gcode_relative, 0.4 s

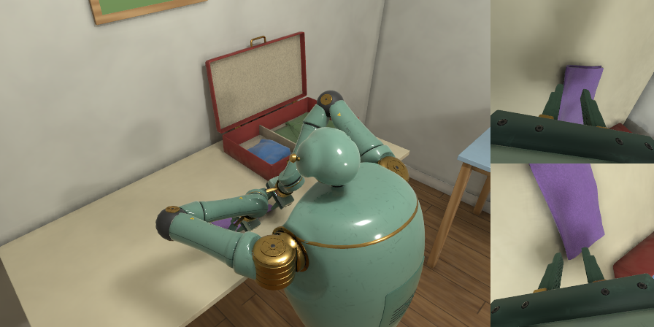R 464 -115 69, 51 -2 -86, 85 -10 51, 33. L 462 62 70, 53 0 -85, 84 -2 53, 30. Base. Camera -329 657 1037, 63 -52 -57, -66 -75 -4

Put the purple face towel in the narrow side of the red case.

T1 G91 G1 X3.9 Y5.7 Z23.4 A3.7 B7.8 C-7.3 S36.6
T2 G91 G1 X-3.9 Y8.7 Z30.8 A0.4 B7.0 C0.1 S30.3
